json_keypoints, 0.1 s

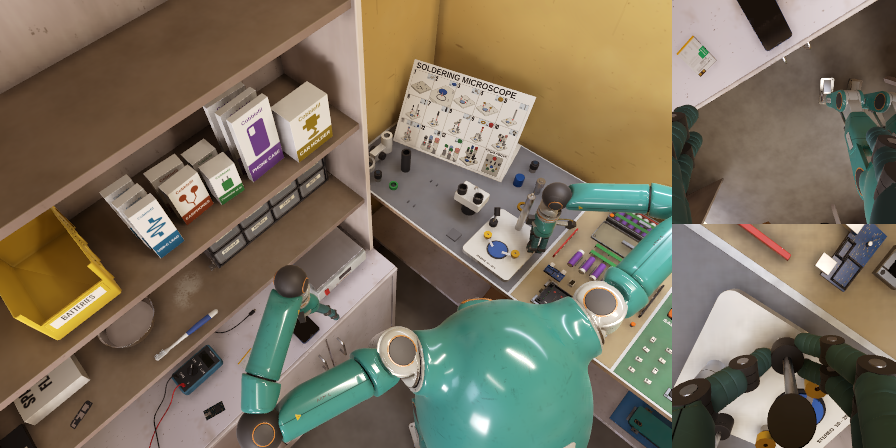R 379 -281 62, 0 1 -100, -94 35 1, 16, tips 0 -16 145, 12 16 146, -12 17 146. L 223 421 205, 0 0 -100, 0 -100 0, 126, tips 0 75 145, 12 -74 147, -12 -74 147. Base. Camera -253 332 1350, 55 -3 -84, -19 -98 -9
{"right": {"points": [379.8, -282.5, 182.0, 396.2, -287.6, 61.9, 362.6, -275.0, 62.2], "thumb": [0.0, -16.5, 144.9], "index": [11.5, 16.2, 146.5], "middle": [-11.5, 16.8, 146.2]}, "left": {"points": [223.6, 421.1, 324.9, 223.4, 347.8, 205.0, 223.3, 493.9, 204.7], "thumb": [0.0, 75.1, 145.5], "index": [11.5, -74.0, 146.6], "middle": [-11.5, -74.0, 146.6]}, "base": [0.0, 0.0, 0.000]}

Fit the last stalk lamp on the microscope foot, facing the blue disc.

{"right": {"points": [385.8, -281.1, 181.0, 392.1, -284.6, 60.7, 372.3, -276.6, 61.3], "thumb": [0.0, -1.7, 139.2], "index": [11.5, 3.5, 141.7], "middle": [-11.5, 5.7, 141.8]}, "base": [0.0, 0.1, 0.000]}
